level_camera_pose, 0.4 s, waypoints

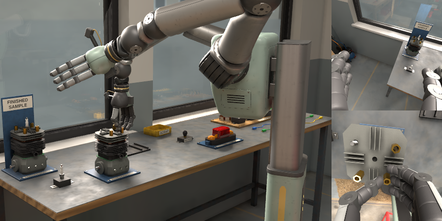R -172 460 1754, 0 100 1, 58 -1 82, 9, tips 0 -14 144, 23 9 145, 0 13 146, -23 9 145. L -263 192 1303, -78 50 38, 44 0 90, 126, tips 0 76 145, 23 -74 147, 0 -74 147, -23 -74 147. Base. Camera 661, 0 22 98, 100 -1 0
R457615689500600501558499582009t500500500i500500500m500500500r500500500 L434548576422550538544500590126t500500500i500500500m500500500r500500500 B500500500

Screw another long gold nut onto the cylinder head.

R457615688500600500600500505000t500507497m500494498
